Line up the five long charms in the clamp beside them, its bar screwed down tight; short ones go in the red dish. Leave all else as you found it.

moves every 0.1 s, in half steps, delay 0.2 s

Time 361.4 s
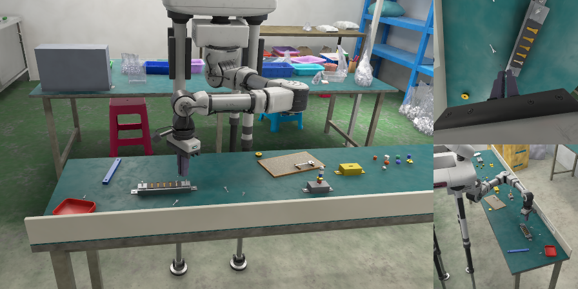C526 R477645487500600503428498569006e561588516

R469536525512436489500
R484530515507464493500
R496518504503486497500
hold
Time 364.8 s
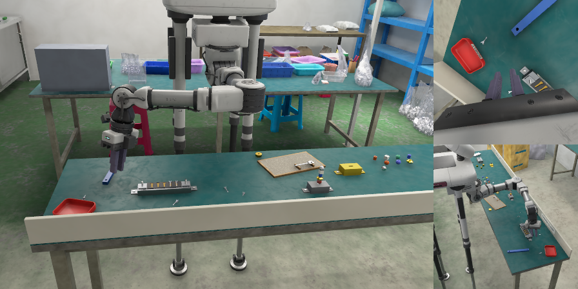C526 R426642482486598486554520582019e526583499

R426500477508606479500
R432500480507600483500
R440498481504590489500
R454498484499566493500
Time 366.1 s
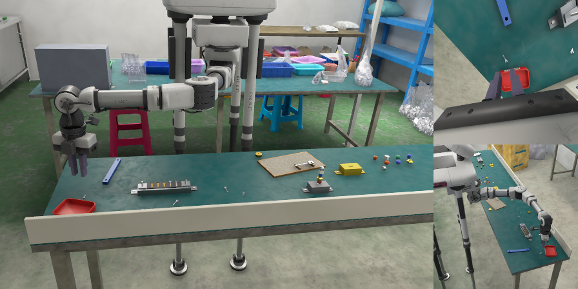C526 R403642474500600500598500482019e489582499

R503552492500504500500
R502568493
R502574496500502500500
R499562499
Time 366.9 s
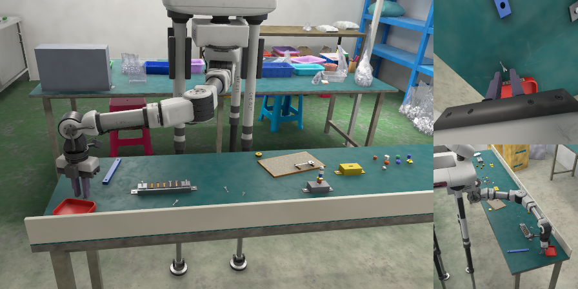C526 R403661473500600500598500480019e488591499

hold
hold
R500504503500496500500
R500508503501494501500
R500512503501494501500
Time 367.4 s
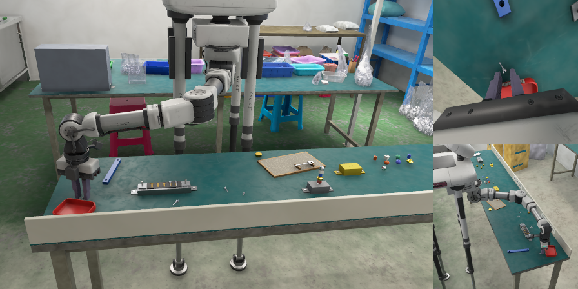C526 R403661473500600500598500480019e488592499

R500510500
hold
R500502500
R500500500499500499489
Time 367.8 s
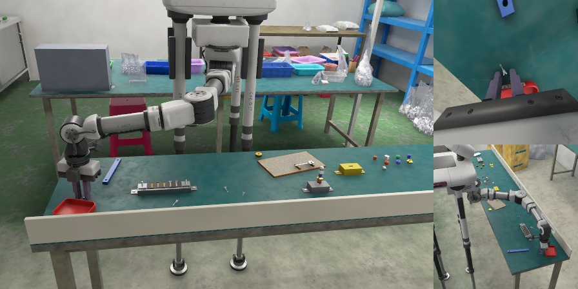C526 R403663473499600500599501484019e489593499

hold
R500500500500500500500
hold
hold
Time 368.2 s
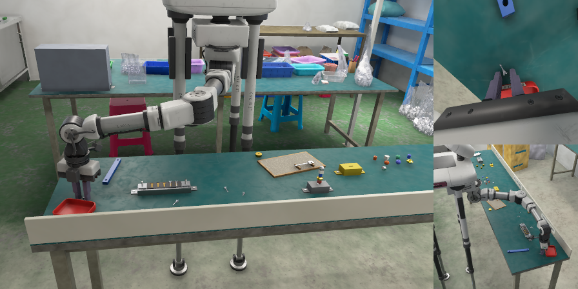C526 R403663473500600500599500484019e488593499

R500500500500500500497
hold
hold
hold
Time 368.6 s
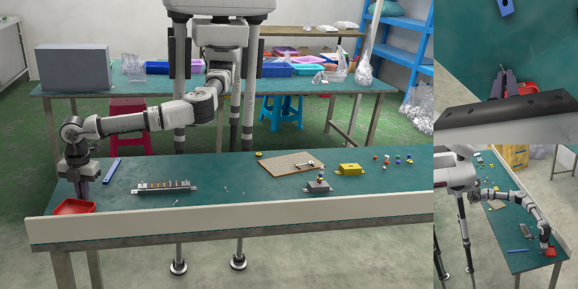C526 R403663473500600500599500484006e489593499

hold
R500486500e506500500
R503472503500496500500
R517452507499474501500
R533438513498448504500
R553440517495422510500
R562454522493406514500
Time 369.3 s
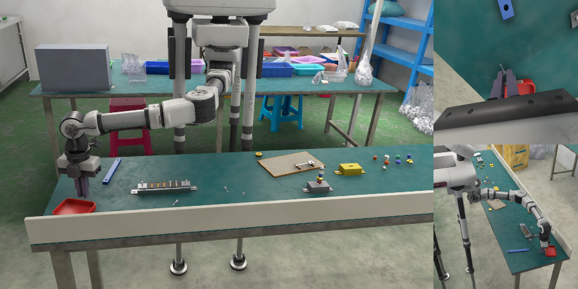C526 R404658474499600499599500490006e490591499

R569468524490396519500
R569476524490394525500e609490505
R569482524493394528500e606500511
R568486525498394528500e595510514
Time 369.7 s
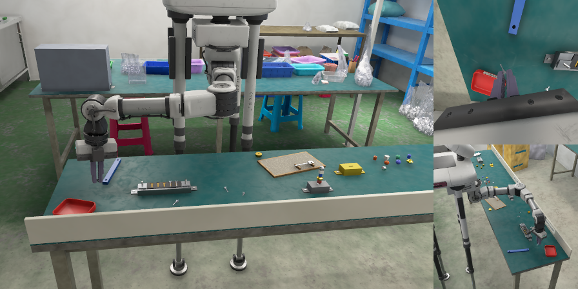C526 R416648478493599492587510548006e508585497

R569488527504394526500
R571494526511394522500
R572498524519394518500
R571500523525394513500
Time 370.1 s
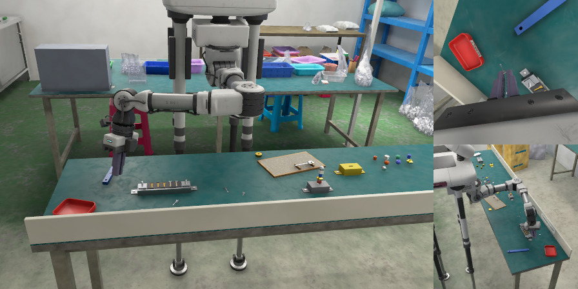C526 R430645483485597480530524592006e528586500

R569504524528394505500
R568508525530394500500
R568514525527392497500
R569520524526394496500e537524518
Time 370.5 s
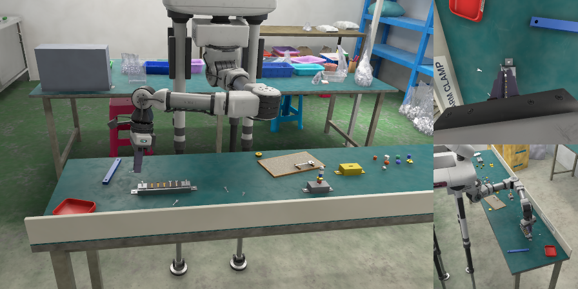C526 R444645488490598485458510590006e539589503

R565530522519402497500
R555536520511414498500
R537534512506440498500
R519530507503466500500
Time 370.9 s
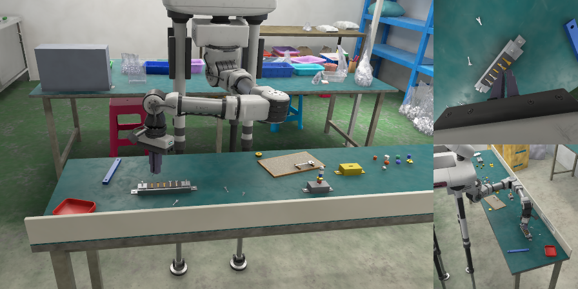C526 R458648493498600498408499540006e547594507

R507518502
hold
hold
R499502499500498497500
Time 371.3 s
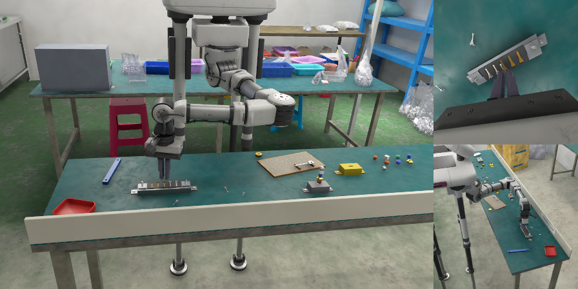C526 R463654495499600500401499511006e552597510

R499506499500496497500
R497512500500496500500
R497516500500496500500
R499516499
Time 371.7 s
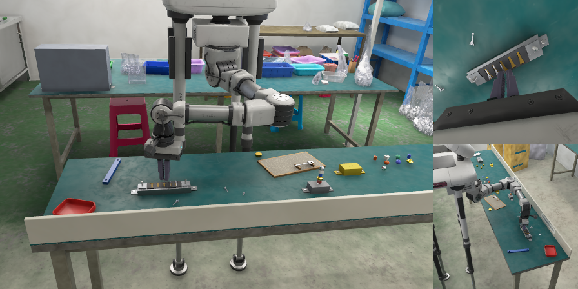C526 R463655495500600500401500510006e551597509

R500512500500500500503
hold
hold
hold
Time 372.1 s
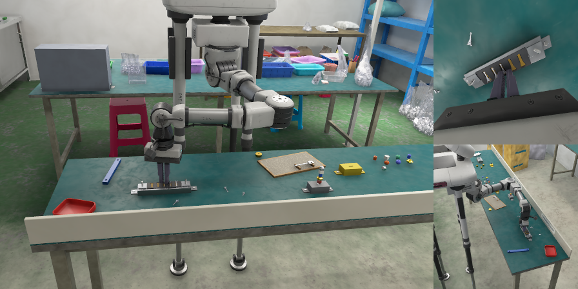C526 R462658495500600500400500509006e551598509

hold
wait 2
R500488500
R501474499
R516456491494496500500
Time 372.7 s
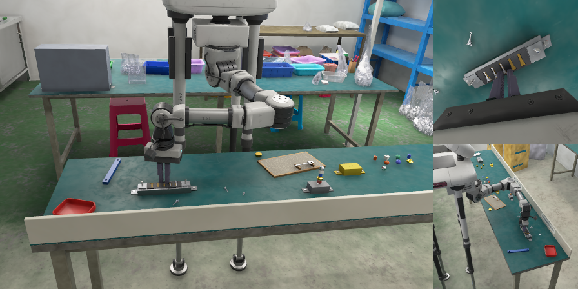C526 R463658495500600500400500509009e551598509

R536446484484494500510
R560448471472492501500
R577460464462490502500e577478554
R590472457457490503500
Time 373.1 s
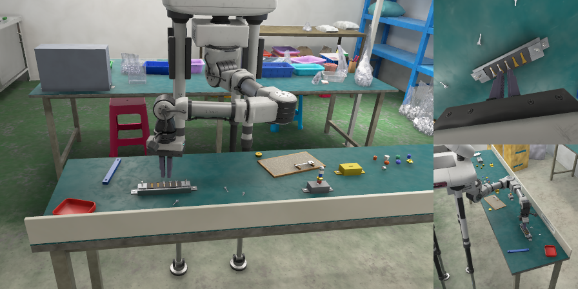C526 R466650493500600495400500507009e554594511

R595482456459490502500
R598490454463488501500
R599496452469486498500
R599498452472486495500
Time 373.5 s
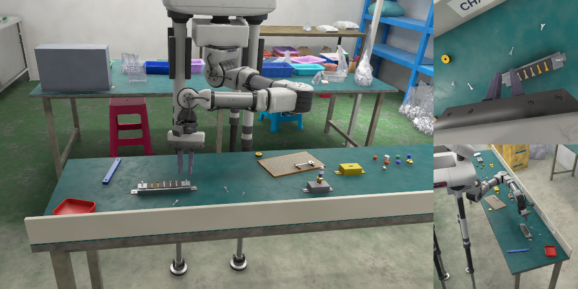C526 R483644485500595468400500500019e570590523

R598500454475488493500
R590500457475488496500
R582500463476490497500
R558500472480494499500
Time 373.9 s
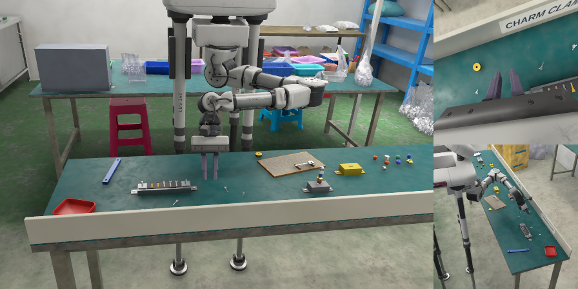C526 R502643476505586450400501491019e582590538

R535500482486496499500
R515500492
hold
hold
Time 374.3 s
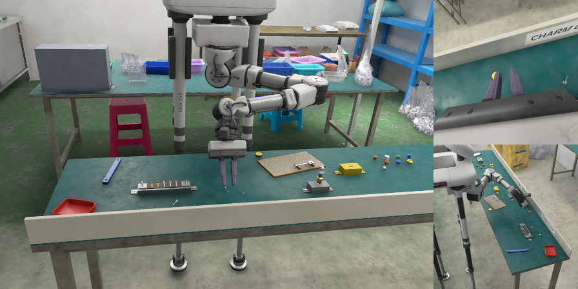C526 R515643470509579439401500486019e588592548

hold
B496500500
B485500500
B469501500
B454502500
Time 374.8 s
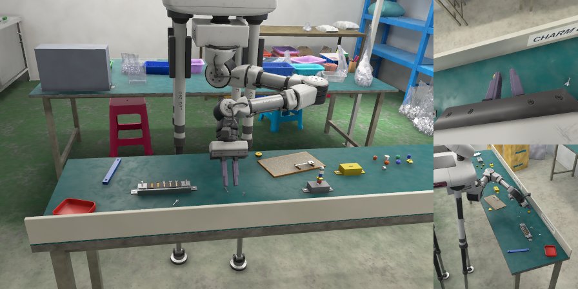C526 R515643470509578438401500485019e588592549

B444502499
B440502499
B442502499
B449502500
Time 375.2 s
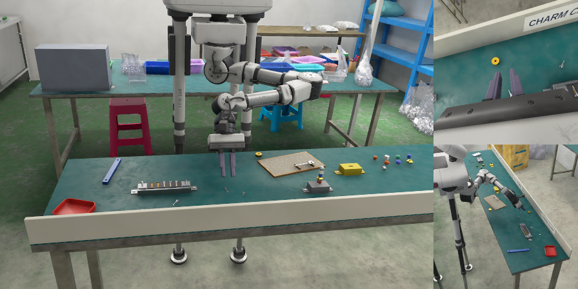C526 R513643486509578438401500485019e586592565

B462501500
B479501500
hold
hold
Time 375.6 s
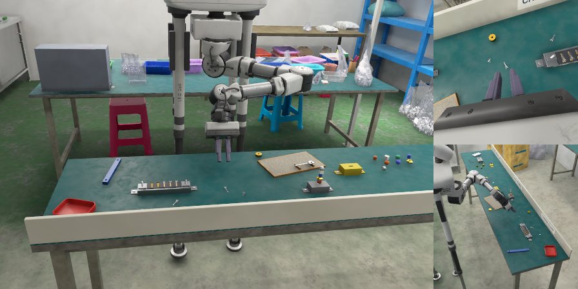C526 R511643507509578438401500485019e584592586

hold
hold
hold
hold
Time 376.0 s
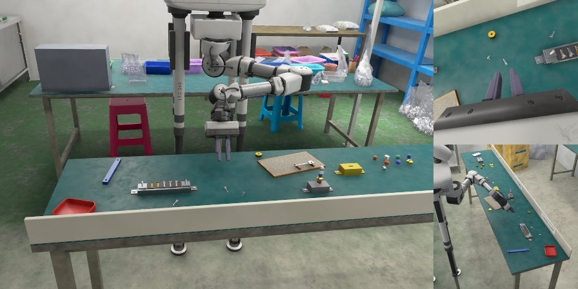C526 R511644508509578438401500485019e584592587

hold
R500508494500498500500
R502520485500496500500
R505540469500494500500
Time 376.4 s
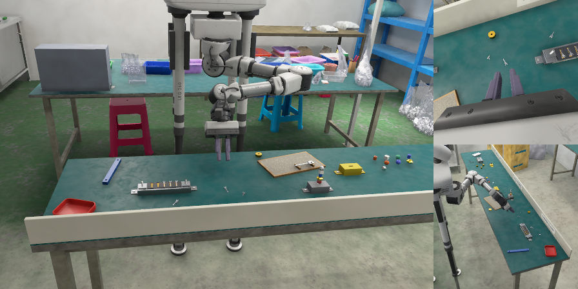C526 R511643508509578438401500486019e584592587

R508554458500494500500
R509560452
R508558455500498500500
R508546464
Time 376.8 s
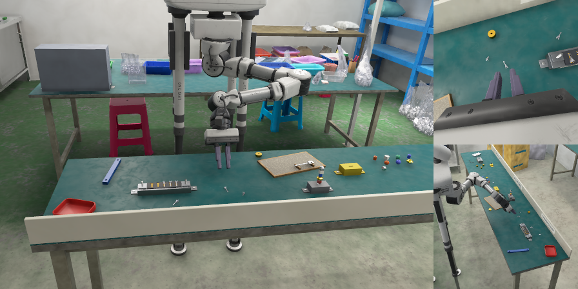C526 R511650503511578439402500482019e582596584

R504530478
R504512489
R500504497
hold
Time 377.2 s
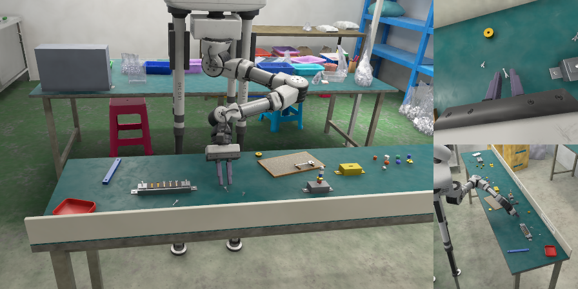C526 R513660495512578439402500481019e579602581

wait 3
R501500499
hold
R501500499
hold
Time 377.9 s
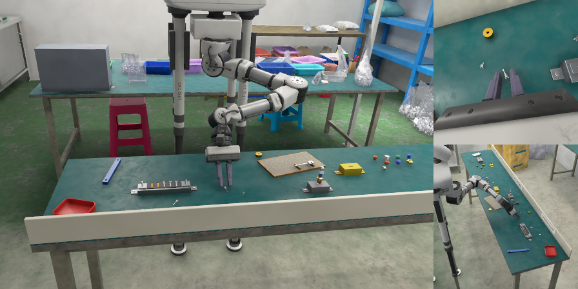C526 R513660495512578439402500481019e579602581

hold
R500504500
R499508501500498500500
R499510501
R499508501
hold
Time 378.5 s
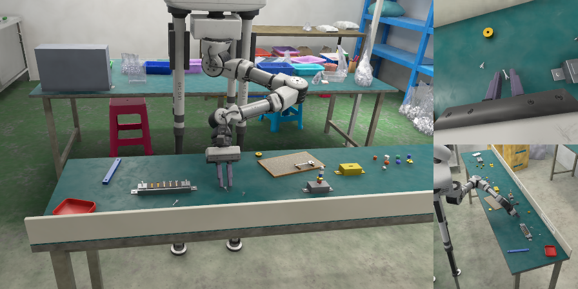C526 R513661495512578439402500481019e579603581

R500502500
R500500500500500500489
hold
hold
hold
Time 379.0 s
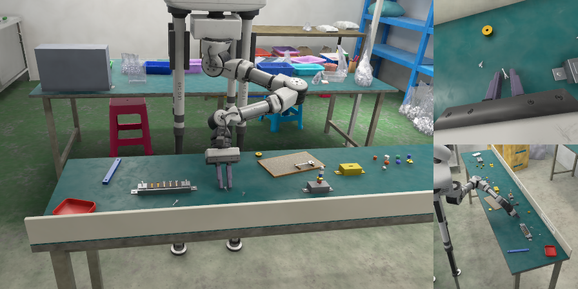C526 R513662495512578439402500480019e579603581

R500500500500500500497
hold
hold
R500490500
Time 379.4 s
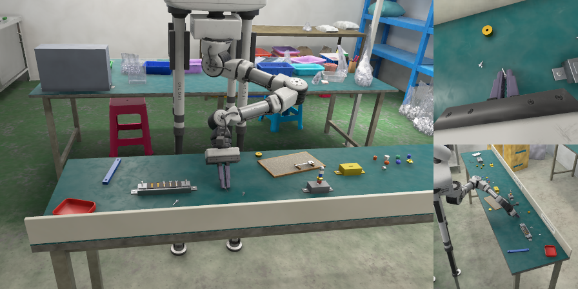C526 R513662495512578439402500480006e579603581

R497476500
R487452501500502500500e499468490
R472436501501504501500
R446430502501508501500
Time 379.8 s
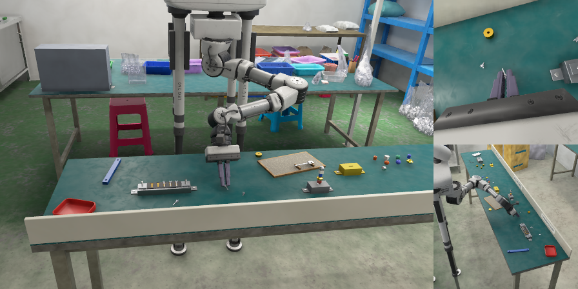C526 R513659495512578439402500480006e579602581

R423436504500512503500
R406446506501516504500
R399458506501516504500
R396468506501516504500
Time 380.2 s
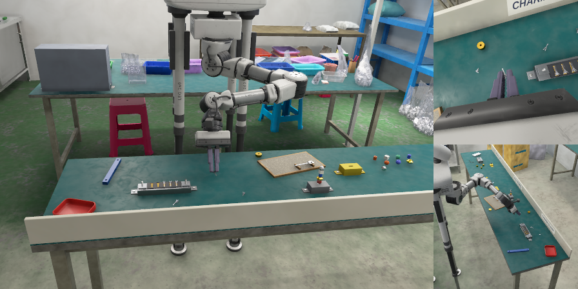C526 R501646495507579439401499487006e576596575

R393474506500516503500e446488439
R393480506499514499500e436484434
R393486506499514496500e430484433
R400492508499514496500
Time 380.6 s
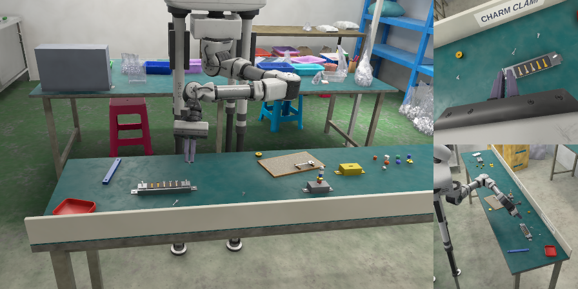C526 R480639497499579439400497498006e567593563

R415494506497512497500
R439498503499508499500
R462500502499504499500
R483500502500502500500
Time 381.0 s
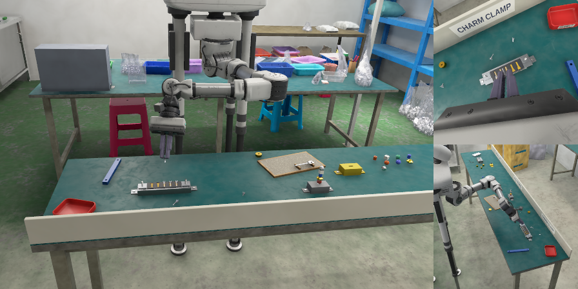C526 R461638498496578438400500507006e553591551

hold
hold
hold
hold
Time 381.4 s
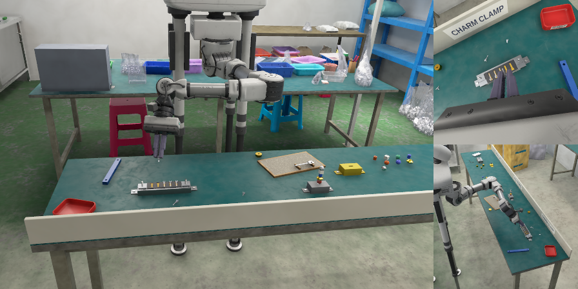C526 R458638498495578438400500508006e549591549

R501506492
R500514484
R500530473
R499544466500502500500
R500556470
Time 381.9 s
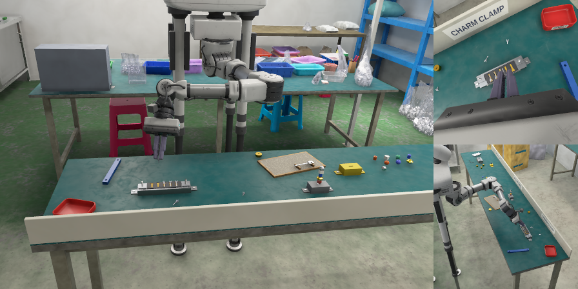C526 R458639497495578438400500508006e549591549

R501558483
R500546494
R499530499
R500514500
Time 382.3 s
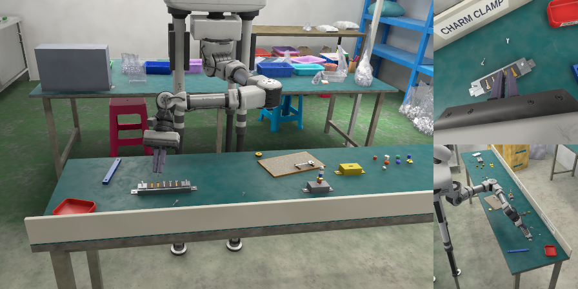C526 R458649491495579438400500509006e548597548

hold
R500500500
hold
hold
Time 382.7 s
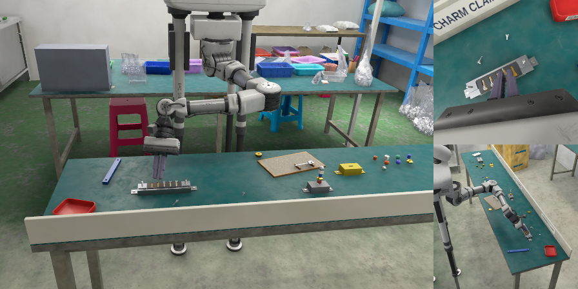C526 R458653491495578438400500509006e548599549

R499504501
R499508501
R499514501499500499500
R499516501
R499516501
R500510500500500500503
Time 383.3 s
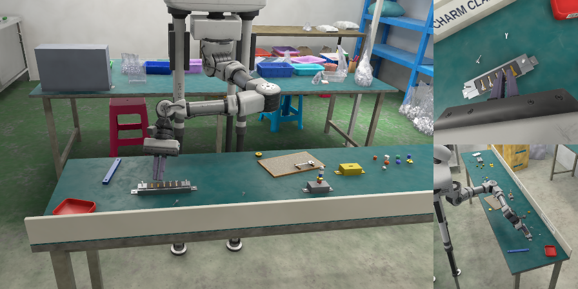C526 R458655491495578438400501509006e547600549

R501506499
hold
hold
hold
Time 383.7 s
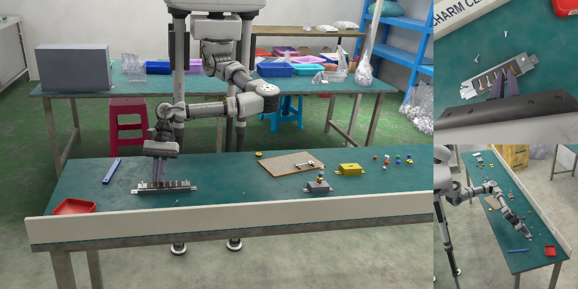C526 R457657492495578438400501509009e547601548

hold
R500490500
R506474498500504500510
R526456490503522500500
R553452485507542499500
R576462478509560498500e596446570
